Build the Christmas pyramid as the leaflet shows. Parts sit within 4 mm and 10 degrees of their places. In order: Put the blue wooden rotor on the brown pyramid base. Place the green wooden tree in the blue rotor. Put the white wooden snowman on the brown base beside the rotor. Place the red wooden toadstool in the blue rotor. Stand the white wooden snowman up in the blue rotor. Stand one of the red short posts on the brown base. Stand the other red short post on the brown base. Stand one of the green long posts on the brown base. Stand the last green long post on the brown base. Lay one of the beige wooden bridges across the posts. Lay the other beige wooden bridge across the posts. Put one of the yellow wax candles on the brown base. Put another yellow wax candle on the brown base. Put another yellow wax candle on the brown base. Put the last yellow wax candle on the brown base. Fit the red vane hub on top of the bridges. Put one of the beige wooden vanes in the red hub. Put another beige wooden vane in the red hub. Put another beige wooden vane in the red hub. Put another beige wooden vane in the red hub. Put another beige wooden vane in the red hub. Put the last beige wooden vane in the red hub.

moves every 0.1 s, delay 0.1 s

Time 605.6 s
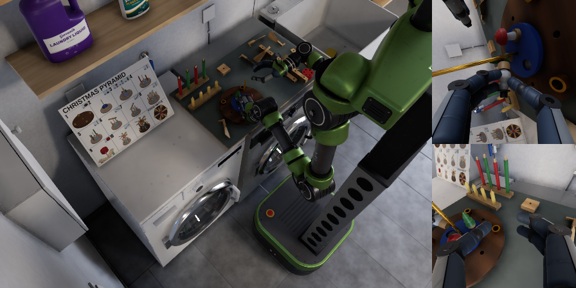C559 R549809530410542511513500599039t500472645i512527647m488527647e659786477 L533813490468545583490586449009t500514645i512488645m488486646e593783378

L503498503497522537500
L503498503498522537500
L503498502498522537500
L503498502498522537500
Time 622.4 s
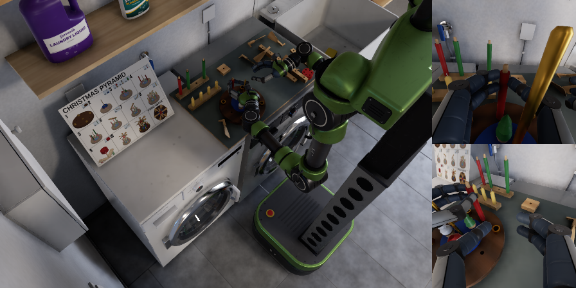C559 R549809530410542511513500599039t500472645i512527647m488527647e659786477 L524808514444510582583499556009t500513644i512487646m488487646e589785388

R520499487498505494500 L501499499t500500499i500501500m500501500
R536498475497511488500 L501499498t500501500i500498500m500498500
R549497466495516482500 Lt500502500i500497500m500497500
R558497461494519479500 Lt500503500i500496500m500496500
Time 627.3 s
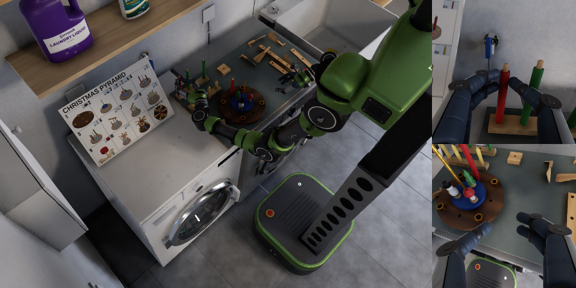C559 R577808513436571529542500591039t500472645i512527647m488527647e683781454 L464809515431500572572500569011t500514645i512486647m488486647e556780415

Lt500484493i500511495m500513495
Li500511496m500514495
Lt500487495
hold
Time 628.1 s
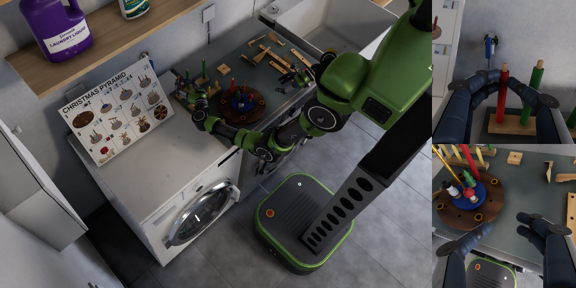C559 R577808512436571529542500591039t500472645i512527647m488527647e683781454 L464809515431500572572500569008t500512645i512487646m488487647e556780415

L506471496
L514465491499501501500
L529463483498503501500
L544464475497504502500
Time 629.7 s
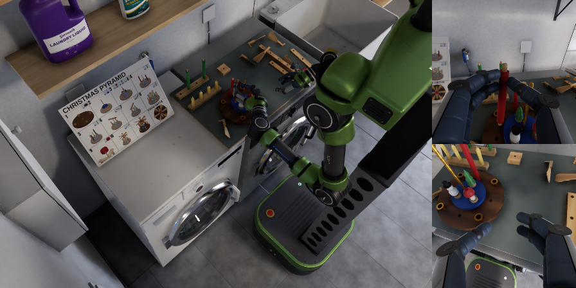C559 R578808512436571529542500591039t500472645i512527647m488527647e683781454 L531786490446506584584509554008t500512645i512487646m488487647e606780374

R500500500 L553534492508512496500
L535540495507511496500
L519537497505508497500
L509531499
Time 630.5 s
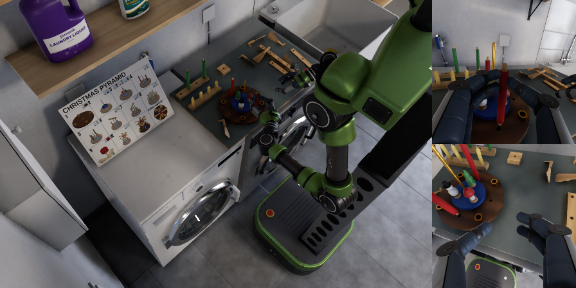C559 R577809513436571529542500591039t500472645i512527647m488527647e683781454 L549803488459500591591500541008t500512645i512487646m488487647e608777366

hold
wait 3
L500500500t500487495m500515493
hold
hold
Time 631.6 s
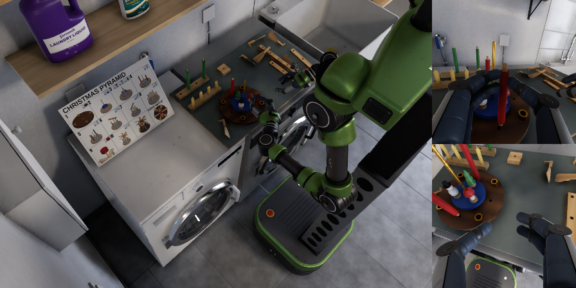C559 R577809513436571529542500591039t500472645i512527647m488527647e683781454 L549803488459500591591501541008t500513645i512487646m488488646e608777366

L501505498
L500506499
L500506500
L500507500
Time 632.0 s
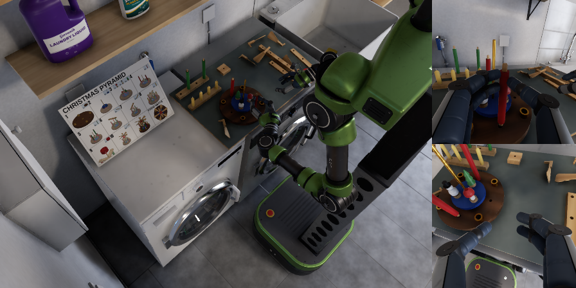C559 R577808513436571529542500591039t500472645i512527647m488527647e683781454 L549804487459498591591502541008t500513645i512487646m488488646e608777366

L500507500
L500507500
L500506500
L500506500
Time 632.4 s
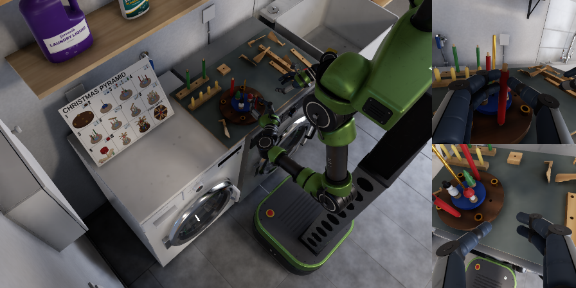C559 R577809513436571529542500591039t500472645i512527647m488527647e683781454 L549807487459498591591502541008t500513645i512487646m488488646e608778367

L501505500
hold
hold
hold
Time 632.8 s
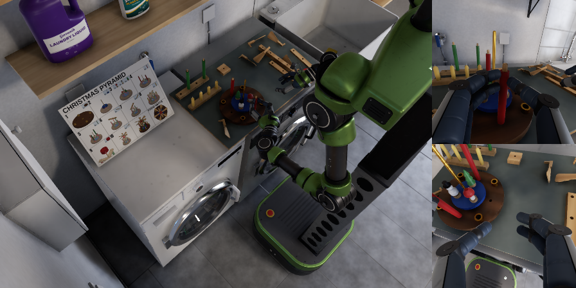C559 R577808513436571529542500591039t500472645i512527647m488527647e683781454 L549808487459498591591502541008t500513645i512487646m488488646e607778367

R492500501500499500500 L500501499t500490496i500507497m500511496
R482500502500497500500 L500501498t500497499i500502499m500504499
R466500503500494500500 Lt500501500i500499500m500499500
R454500505500492500500 Lt500502500i500498500m500498500
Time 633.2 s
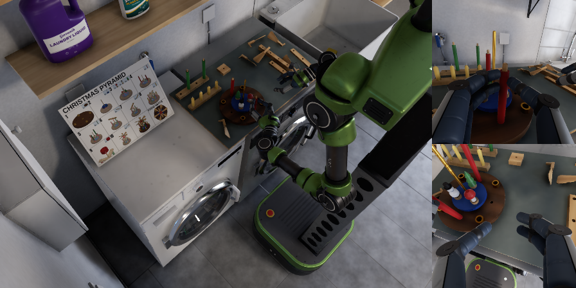C559 R573809513435571528540500592039t500472645i512527647m488527647e680782457 L549808487459498591591502541010t500514646i512486646m488487647e607778367

R447499506500490500500 L500500500t500503500i500497500m500497500
R446499506500490500500 L501500499t500504500i500496500m500496500
R454499504500492500500 L504499492t500512500i500488500m500488500
R465499503500494500500 L507499484t500514500i500487501m500487500
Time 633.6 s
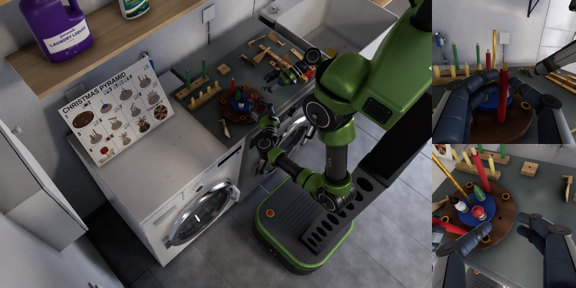C559 R559809514433571522532500595039t500472645i512527647m488527647e672785466 L549809487459498591591502541016t500517646i512483646m488484647e607778367

R479499501 L509497479m500489500
L509493480
L503481490i500498500
L494468502500500499500
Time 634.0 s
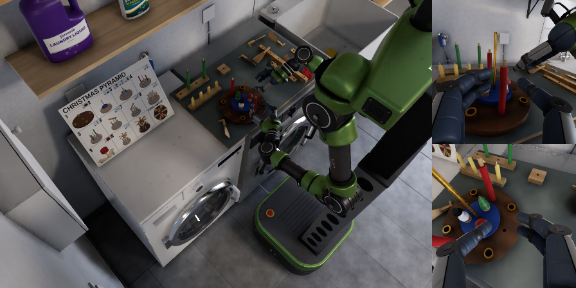C559 R552809515432571520528500596039t500472645i512527647m488527647e664786472 L552808482459498591591502541041t500530646i512472647m488472647e611776365

L481454517500501499500
L470446528
L458445536500501499500
L449450539
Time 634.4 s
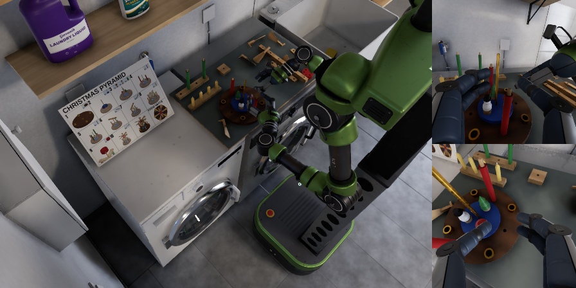C559 R552809515432571519528500596039t500472645i512527647m488527647e664786472 L546795486460499592592502540041t500530646i512472647m488471647e612776367

L440460541
L433471541500500499500
L428485538
L424498535
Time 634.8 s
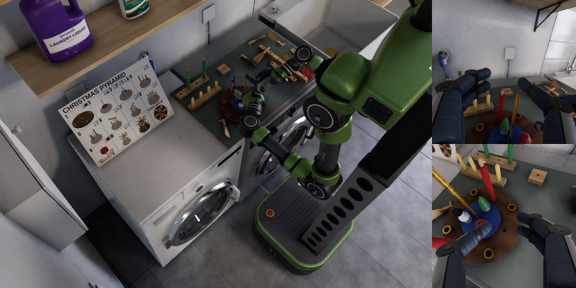C559 R552809515432571519528500596039t500472645i512527647m488527647e664786472 L528783499460499592592501540041t500530646i512472647m488471647e600783381

L423512530
L423523525
L426533520
L429540515
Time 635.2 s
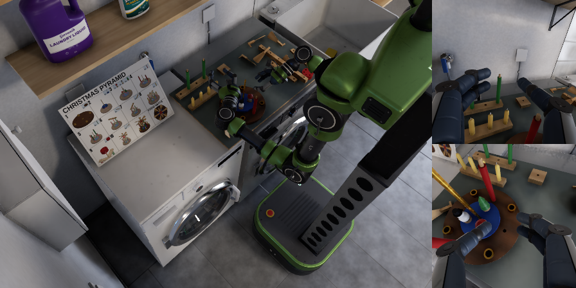C559 R552809515432571519528500596039t500472645i512527647m488527647e664786472 L501788509461499592592500539041t500530646i512472647m488471647e577786401

L434545511499499500500
L441547508
L452542506
L464533507
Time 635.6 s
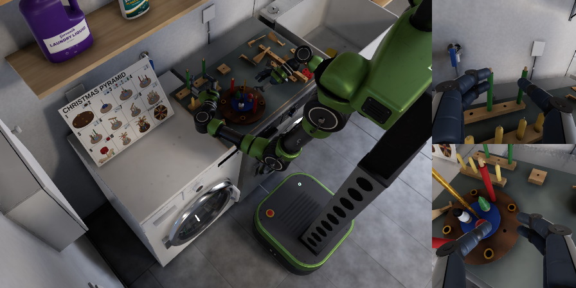C559 R552809515432571519528500596039t500472645i512527647m488527647e664786472 L483800512460499592592500540041t500530646i512472647m488471647e564783408

R501499499 L476520511
L485510514
L492504512
hold
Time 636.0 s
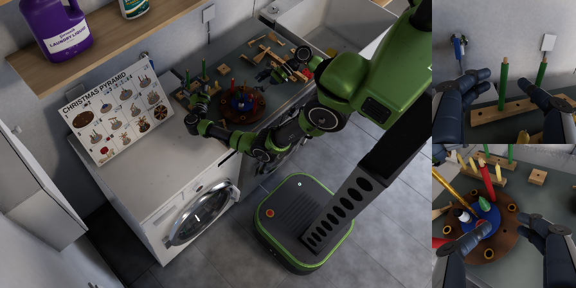C559 R552809515432571519528500596039t500472645i512527647m488527647e664786472 L475807515460500592592500540041t500530646i512472647m488471647e551778415

hold
L500499501
hold
L501499500
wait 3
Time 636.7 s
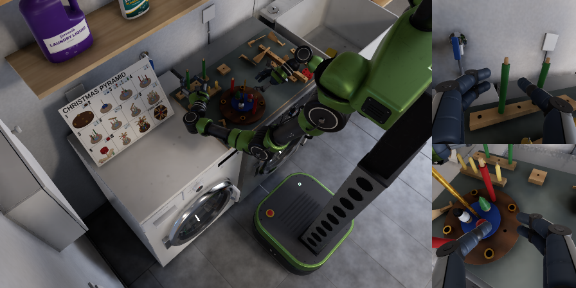C559 R552809515432571519528500596039t500472645i512527647m488527647e664786472 L474807516460500592592500540041t500530646i512472647m488471647e550778416

L502498499
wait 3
L501499500
hold
hold
L500499504t500495500i500505500m500505500
L500499508
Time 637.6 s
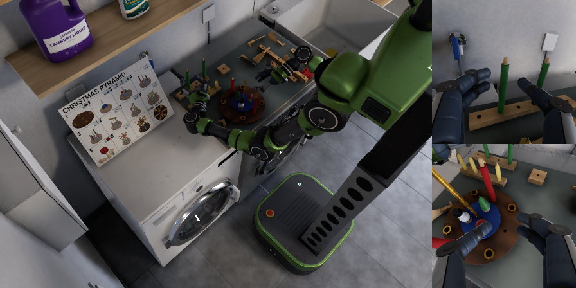C559 R552809515432571519528500596039t500472645i512527647m488527647e664786472 L475807516460500592592500540041t500530646i512472647m488471647e551778416

L497499513t500494500i500505500m500505500
L496499516t500494500i500506500m500505500
L495499516t500494500i500505500m500505500
L495499513t500494500i500505500m500505500
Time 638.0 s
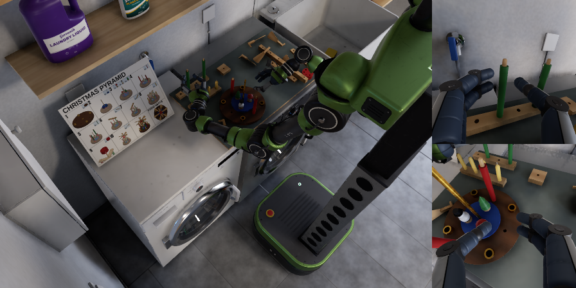C559 R552809515432571519528500596039t500472645i512527647m488527647e664786472 L474807519460500592592500540030t500524646i512477647m488477647e549777418

L497499509t500494500i500506500m500505500
Lt500494500i500506500m500505500
L500499502t500494500i500506500m500505500
Lt500494500i500506500m500505500
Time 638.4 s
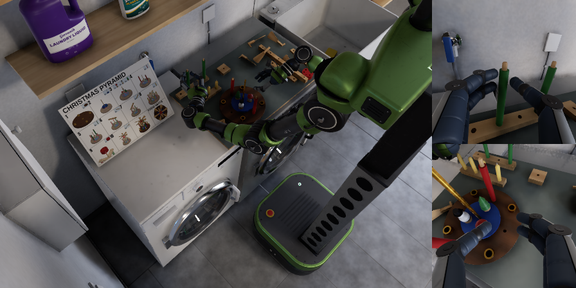C559 R552809515432571519528500596039t500472645i512527647m488527647e664786472 L472807523460500592592500540015t500516646i512484647m488483647e546775421

Lt500499500i500501500m500505500
L501499500t500498499i500502499m500501499
Lt500493497i500506497m500505498
Lt500486494i500510496m500508496
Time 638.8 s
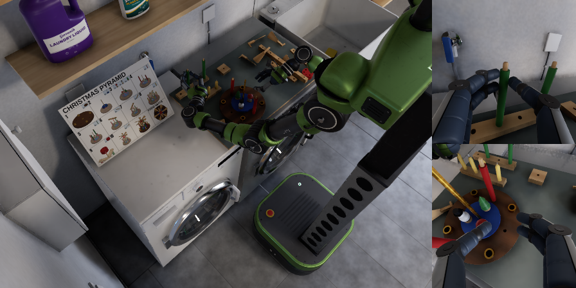C559 R552809515432571519528500596039t500472645i512527647m488527647e664786472 L472807523460500592592500540012t500515646i512486647m488485647e545775421

L501498500t500483492i500513495m500512495
L501490499t500485493
L502482499
L505474496i500513495
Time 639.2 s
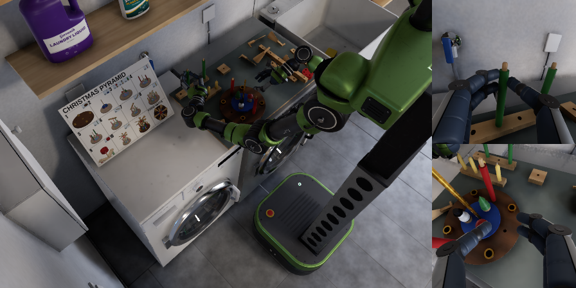C559 R552809515432571519528500596039t500472645i512527647m488527647e664786472 L472806523460500592592500540009t500512645i512486647m488486646e546775421

L511471491501501499500
L522468483503502499500
L535467474504504499500
L548468466505506499500
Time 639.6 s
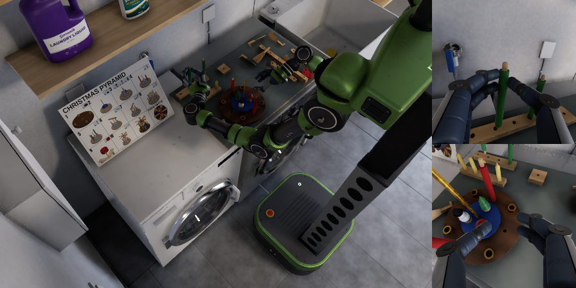C559 R552809515432571519528500596039t500472645i512527647m488527647e664786472 L477796520461499592592499539009t500512645i512486647m488486646e554779415

L557470461505508499500
L564477458504510500500
L567484457503511501500
L568494455501513501500
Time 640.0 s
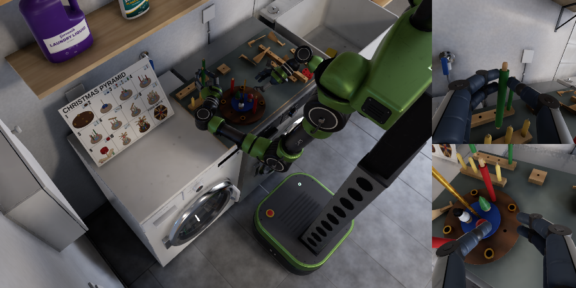C559 R552809515432571519528500596039t500472645i512527647m488527647e664786472 L493789510468496595595497532009t500512645i512486647m488486646e565783407

L567503455499514502500
L562513455497515502500
L555519458496515502500
L543522465497513502500
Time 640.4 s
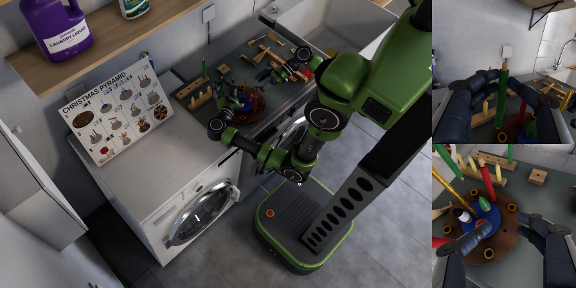C559 R552809515432571519528500596039t500472645i512527647m488527647e664786472 L513790496482497598598499518009t500512645i512486647m488486646e580786398

L531523474497510501500
L518524484
L509522491499504500500
L504516496
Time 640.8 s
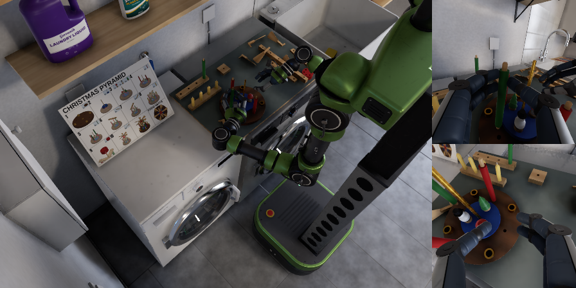C559 R552809515432571519528500596039t500472645i512527647m488527647e664786472 L523797489491500600600500509009t500512645i512486647m488486646e587786395

hold
hold
hold
hold
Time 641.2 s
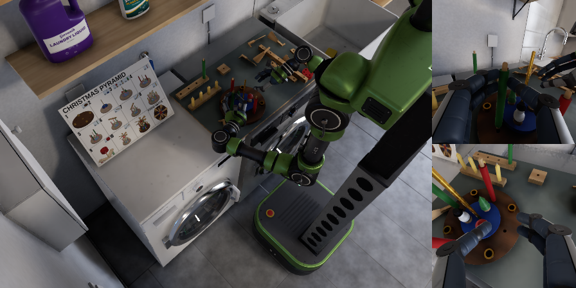C559 R552809515432571519528500596039t500472645i512527647m488527647e664786472 L523801488493500600600500507009t500512645i512486647m488486646e586786395

hold
L500500499
L500501499501500499500
L500503499
L500504499t500487494m500512495
L500505499
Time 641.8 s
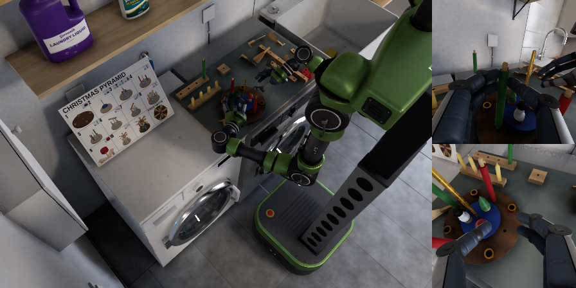C559 R552809515432571519528500596039t500472645i512527647m488527647e664786472 L523801488493499600600499507009t500512645i512486647m488486646e586786395

L501506499
L501506499
L501506499
L501506499
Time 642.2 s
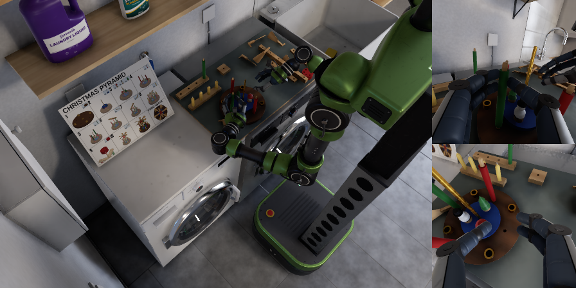C559 R552809515432571519528500596039t500472645i512527647m488527647e664786472 L523803488493499600600499507009t500512645i512486647m488486646e586786395

L501506499
L501507500
L501507500
hold
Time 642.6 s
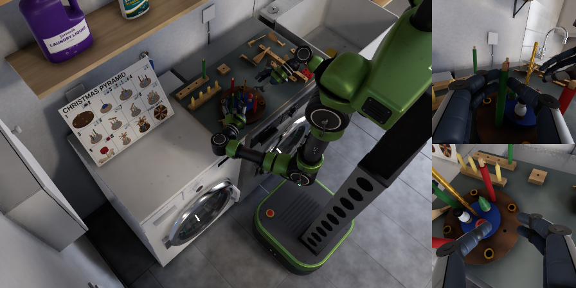C559 R552809515432571519528500596039t500472645i512527647m488527647e664786472 L523806488493499600600499507009t500512645i512486647m488486646e585786396

L501503499
hold
hold
R494499507501500502500t500498500i500502500m500502500 Lt500490496i500510496m500509496
R486499515501500504500 Lt500497499i500504499m500503499
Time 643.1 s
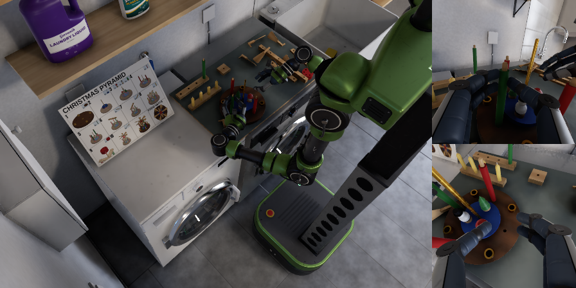C559 R552809515432571519528500596039t500472645i512527647m488527647e664786472 L523806488493499600600499507009t500512645i512486647m488486646e585786396

R475499528503500510500i500501500 L500501499t500501500i500499500m500499500
R465498539504500515500 Lt500502500i500498500m500498500
R456498548506500522500 L500500499t500503500i500496500m500497500
R448496552508500527500 L501499497t500504500i500496500m500496500
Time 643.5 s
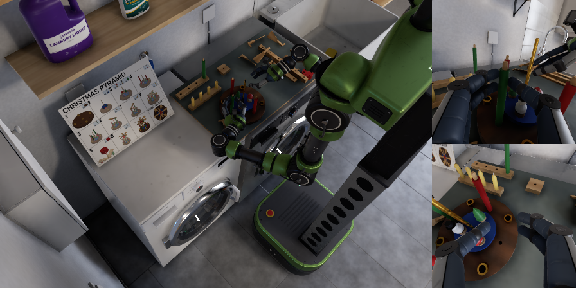C559 R545808521427565521527501596042t500470645i512529647m488529647e659786476 L523807488493499600600499507012t500514645i512485647m488484647e585786396

R441496550509500531500 L502499490t500507500i500495500m500495500
R435496544510501532500 L503499482499500500500
R430496530510501531500 L504499477496500499500
R429497517509502527500 L506499476491500497500
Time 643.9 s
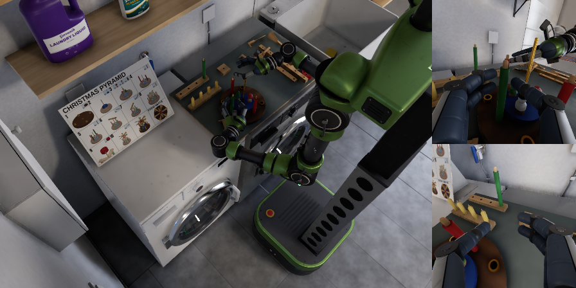C559 R527807536411539524526501596042t500470645i512529647m488529647e648784485 L523807486493500600600499507023t500520645i512480647m488480646e586786395

R435498504507502521500 L511499482481500494500
R446499497505501514500 L517499489472499491500
R458500496 L521499496465497490500
R469500498 L523499498461494490500
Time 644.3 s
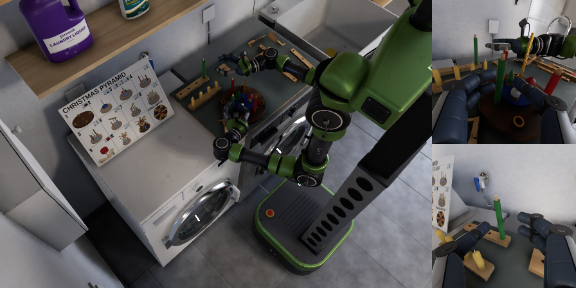C559 R505806540405512527528501596042t500470645i512529647m488529647e631778494 L526807480493520598599494508026t500522645i512479647m488479646e593785392

R481500501 L524499498461489492500
L524499496463483495500
L525499491469476498500
L526499486476471501500
